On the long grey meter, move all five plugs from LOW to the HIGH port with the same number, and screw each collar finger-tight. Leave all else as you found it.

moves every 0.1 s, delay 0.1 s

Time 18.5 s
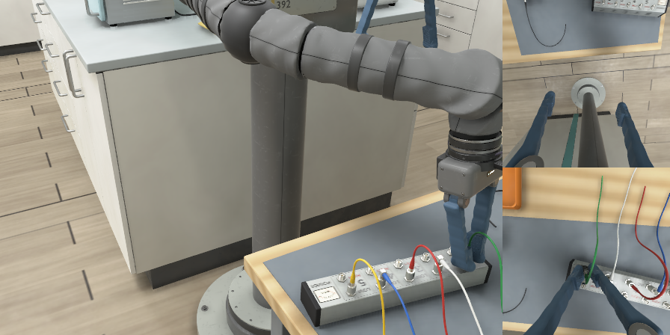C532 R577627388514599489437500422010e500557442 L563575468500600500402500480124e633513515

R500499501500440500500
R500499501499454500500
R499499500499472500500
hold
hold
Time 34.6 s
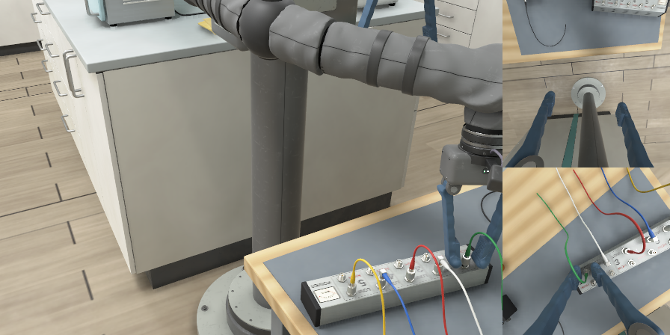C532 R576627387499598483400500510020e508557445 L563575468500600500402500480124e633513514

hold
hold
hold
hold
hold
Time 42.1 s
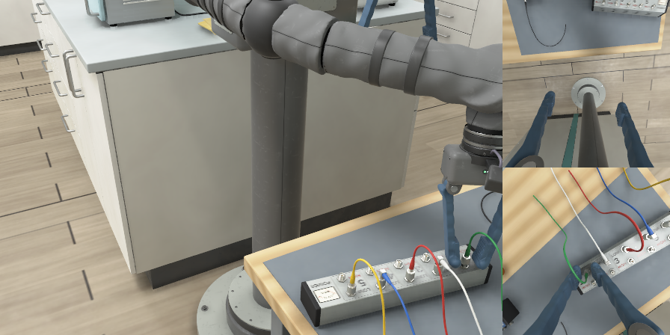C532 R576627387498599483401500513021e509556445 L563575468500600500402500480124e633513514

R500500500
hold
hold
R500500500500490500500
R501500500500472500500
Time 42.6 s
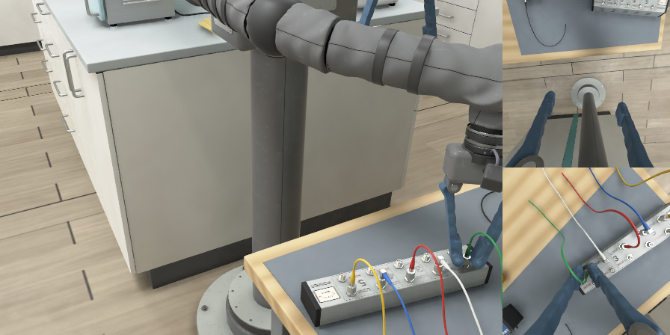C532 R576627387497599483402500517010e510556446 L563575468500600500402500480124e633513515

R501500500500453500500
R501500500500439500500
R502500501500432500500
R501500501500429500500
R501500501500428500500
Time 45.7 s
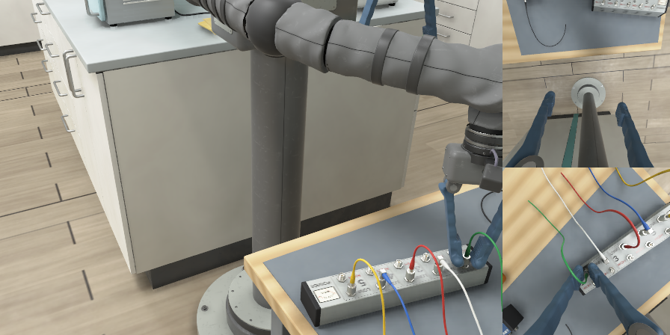C532 R576627387497599483402500518010e510556446 L563575468500600500402500480124e633513515

R501500500500472500500
R501500500500453500500
R502500501500439500500
R502500501500432500500
R502500501499428500500
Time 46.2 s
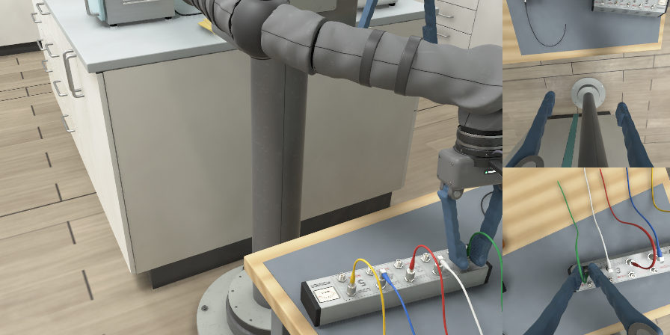C532 R577627387507599484408500461010e502556443 L563575468500600500402500480124e633513515

R501500502499427500500
R501500502499427500500
R500500502500434500500
R500500501500446500500
R500500501500463500510
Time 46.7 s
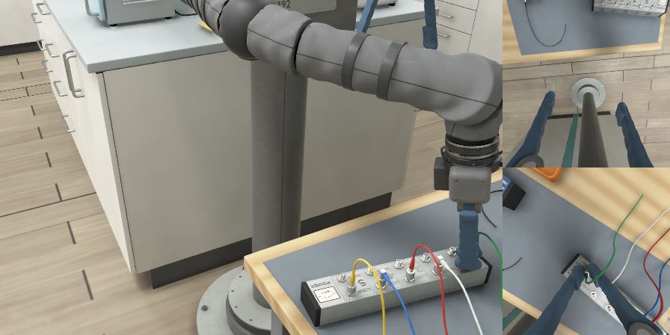C532 R577627388517598495469500405010e500555442 L563575468500600500402500480124e633513515

hold
R499500500499491500500
hold
hold
R500499500500500500500
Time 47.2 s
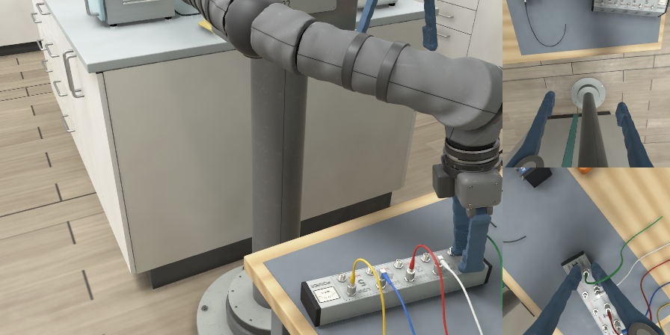C532 R577627388517598499494500400020e502555442 L563575468500600500402500480124e633513514

R501500499500510500500
R500500499500528500500e494505498
R500500499500547500500
R499500498500561500500
R499500498500569500500
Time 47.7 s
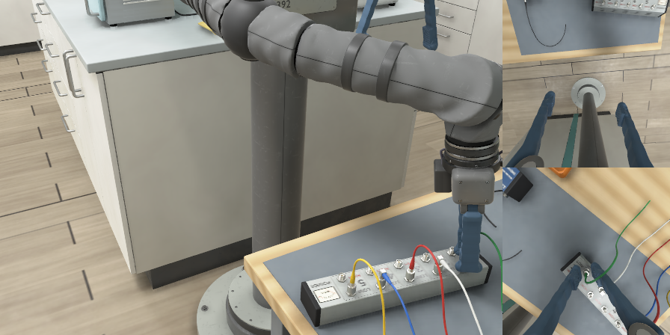C532 R577627388516599494464500407020e500556442 L563575468500600500402500480124e633513515

R499500498500572500500
R499500499500573500500
R498500499500573500500
R498500500499566500500
R498500500499554500500
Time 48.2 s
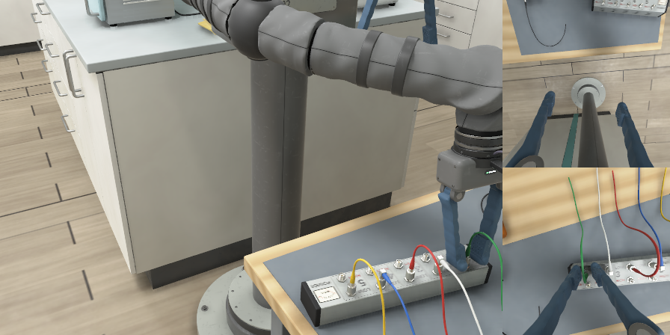C532 R576627387504599484403500476020e503556443 L563575468500600500402500480124e633513515

R499500500499537500480
R500500500500521500500
R500500500
hold
hold
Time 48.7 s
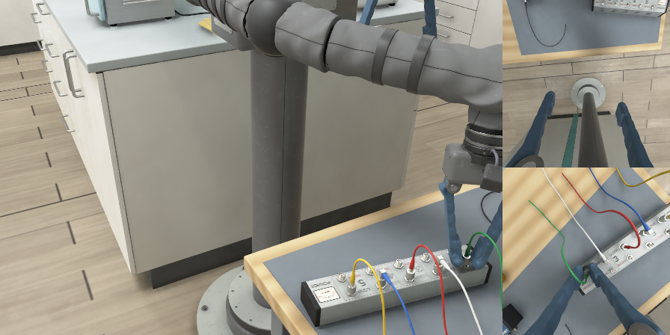C532 R576627387497598483402500518011e510556446 L563575468500600500402500480124e633513514

hold
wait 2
R501500500500481500500
R501500500500462500500
R502500500500443500500
R502499501500434500500
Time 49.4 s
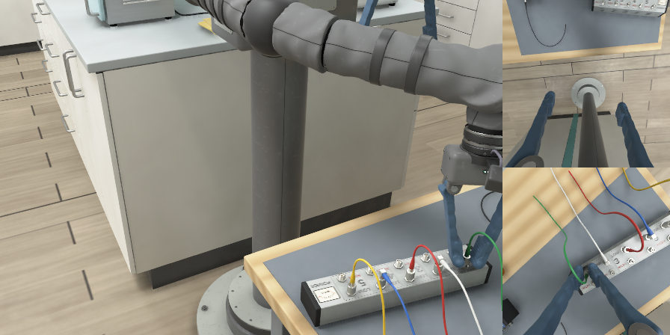C532 R576627387501598483400500496010e505556444 L563575468500600500402500480124e633513515

R502499501500430500500
R502499502500428500500
R501499502500427500500
R501500502500429500500
R500500502500440500500
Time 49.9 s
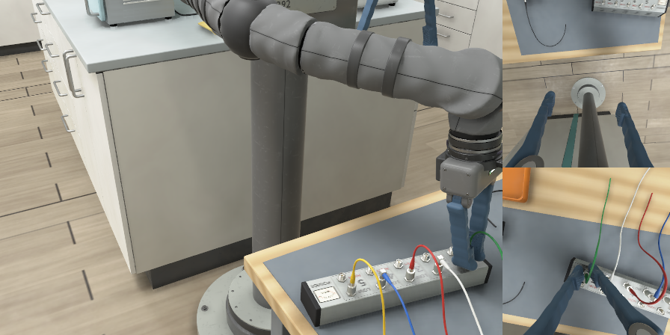C532 R577627388513599489437500422010e500555442 L563575468500600500402500480124e633513515

R500500501499454500500
R500498501499472500500
R500497500
hold
R499498500500498500500
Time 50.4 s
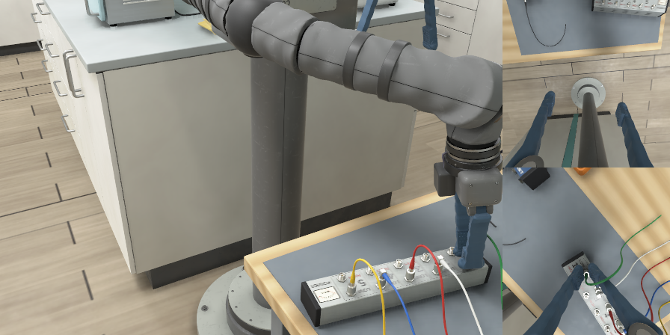C532 R577626388517599499492500400010e502555442 L563575468500600500402500480124e633513514

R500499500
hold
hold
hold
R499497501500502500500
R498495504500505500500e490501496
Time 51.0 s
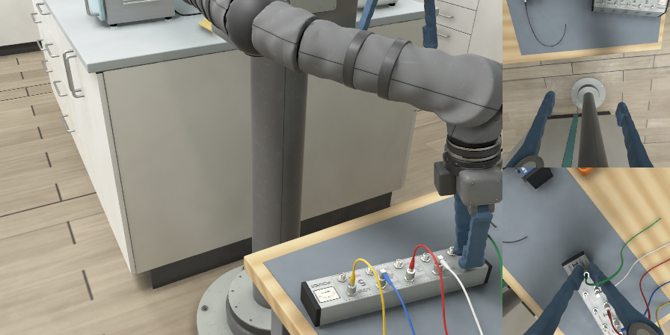C532 R577626388517599499494500400010e502554442 L563575468500600500402500480124e633513515

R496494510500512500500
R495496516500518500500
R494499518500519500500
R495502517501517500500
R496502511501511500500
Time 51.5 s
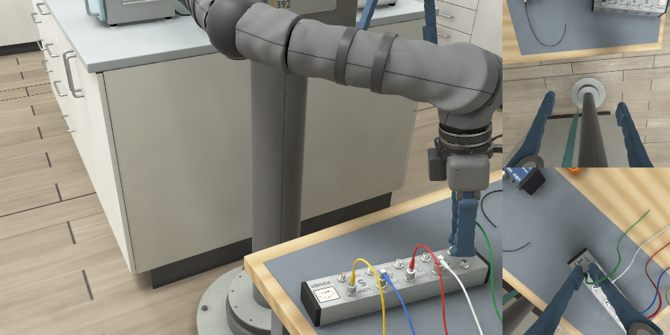C532 R576625393517598495476499403011e495555440 L563575468500600500402500480124e633513515

R498502506
hold
R500501501500501500500
hold
R500500500
hold
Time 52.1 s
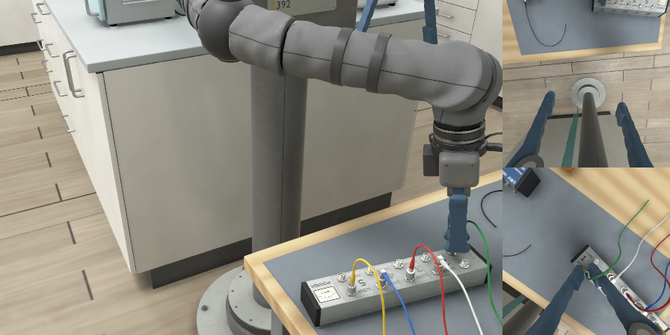C532 R575625395516599494468500405010e492555439 L563575468500600500402500480124e633513515

hold
R500501500
R500503501
R500505501
R500505501
R500504500
R500504500500501500500
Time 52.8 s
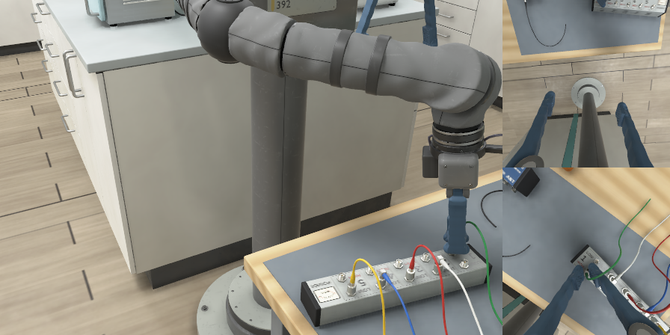C532 R575626395516598494468500405010e492556439 L563575468500600500402500480124e633513515

R500505499500505500500
R500505499500513500500
R499505499500530500500
R499505498500547500500
R498505498501563500500
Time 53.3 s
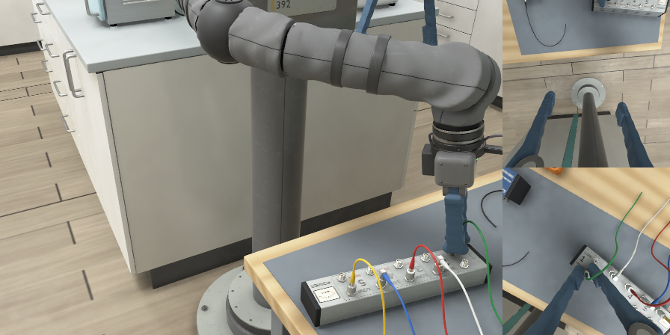C532 R575626395515598491452500412010e491556439 L563575468500600500402500480124e633513515

R497505498501572500500
R497505498500576500500
R496505498500576501500e526506509
R496504499500571500500
R499502501501564499500
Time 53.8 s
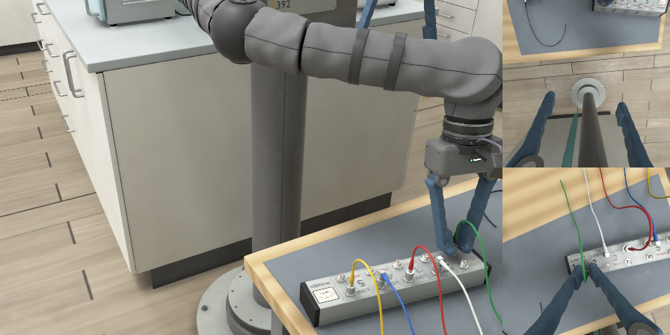C532 R574627394500598483400500497010e499557441 L563575468500600500402500480124e633513514

R500502502500554499500
R500502502500544500500
R500502502500534500500
R501502502500526500500
R501502502500517499500
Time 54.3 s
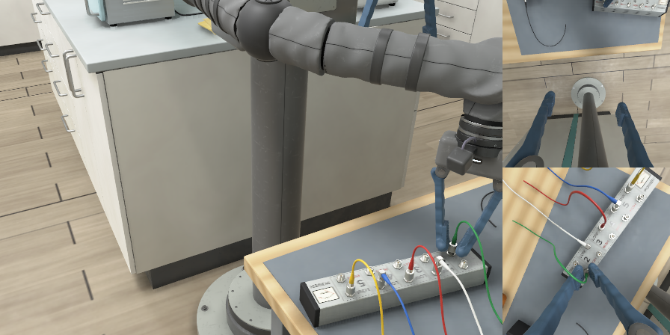C532 R573627394490598485416500554010e507557445 L563575468500600500402500480124e633513515

R501502501500510499500
hold
R501502501500502500500
hold
hold
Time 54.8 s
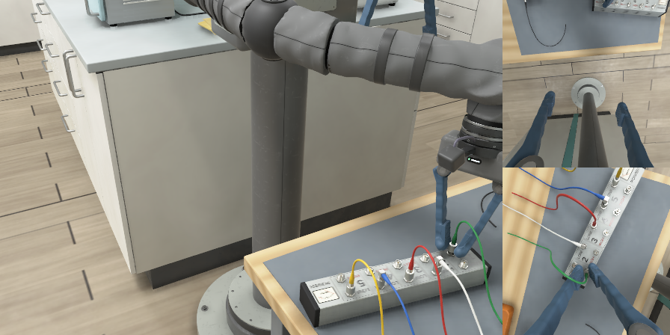C532 R573627394489598486421500561010e509557446 L563575468500600500402500480124e633513515

R502502501
hold
hold
R500500500500500500500
hold
hold
hold
R500500500500500500510
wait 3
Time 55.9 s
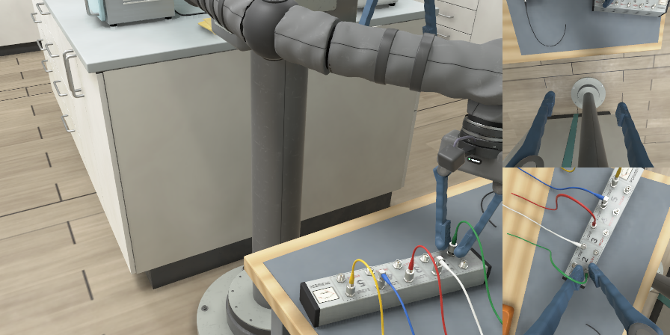C532 R573627394489598486421500562016e509557446 L563575468500600500402500480124e633513515

R500500500500498500500
R501500500500482500500
R501500499500462500500
R501500499500441500500
R501500499500428500500
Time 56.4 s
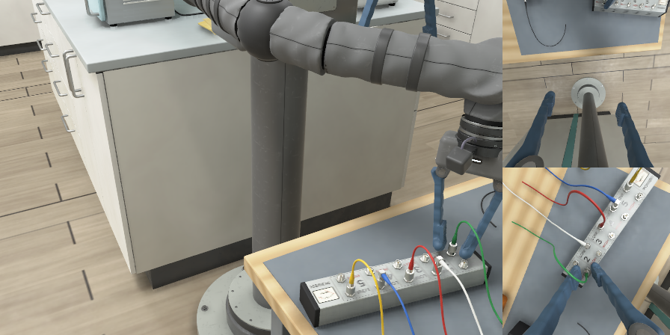C532 R574627394492598484410500543020e506557445 L563575468500600500402500480124e633513515

R502500500500421500500
R502500501500419500500
R502500501501418499500
R502499501501418499500
R502499501500429499500
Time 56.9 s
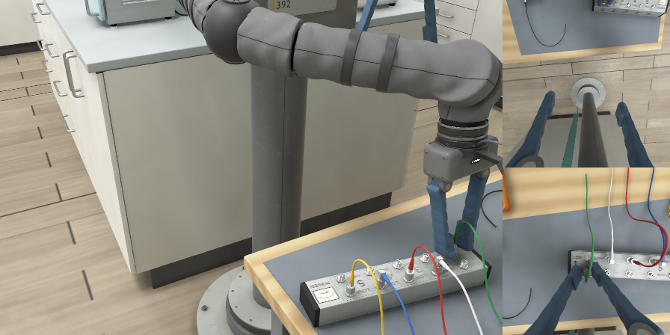C532 R574627394509599486418499442020e494556440 L563575468500600500402500480124e633513515

R501499501500444499480
R500500501500464500500
R500500500500481500500
hold
R500500500
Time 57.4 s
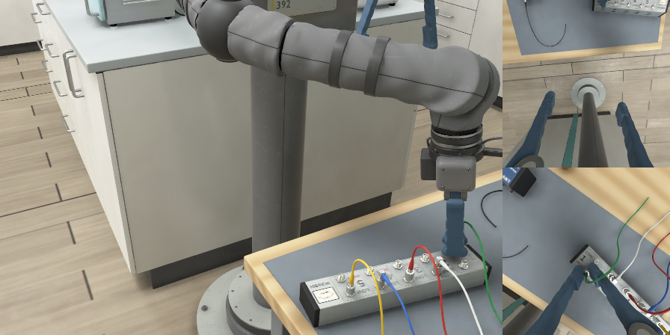C532 R575627395516599495468500405010e491555439 L563575468500600500402500480124e633513515

hold
R500500500500501500500
R500500499500517500500e499505500
R499500499500538500500
R499500499500559500500
R498500498500572500500
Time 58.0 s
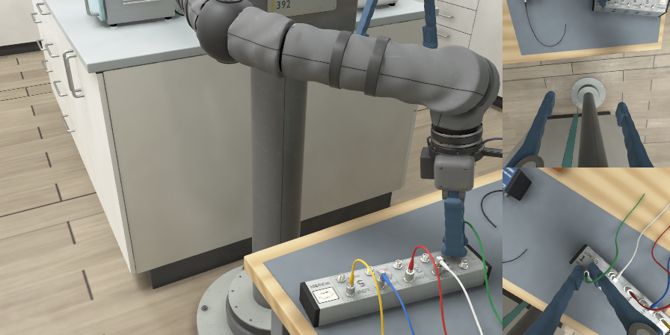C532 R575627394515599491449500414010e491556439 L563575468500600500402500480124e633513515

R498500499500579500500
R498500499500582500500
R498500499500583500500
R498500500500582500500
R498500500499571500500
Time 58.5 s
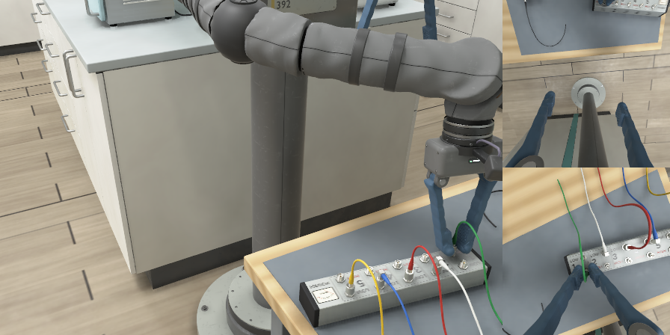C532 R574627394501599483400500492010e498557441 L563575468500600500402500480124e633513514

R499500500499556500510
R499500500499536500500
hold
hold
R500500501500501500500
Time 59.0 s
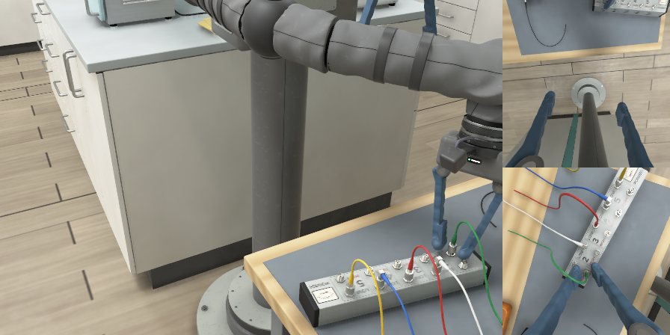C532 R573627394489598486421500561021e508556445 L563575468500600500402500480124e633513514

R501500500500483500500
R501500500500462500500e478503490
R502500499500441500500e468503486
R502500500500428500500e464503485
R502500500500421500500
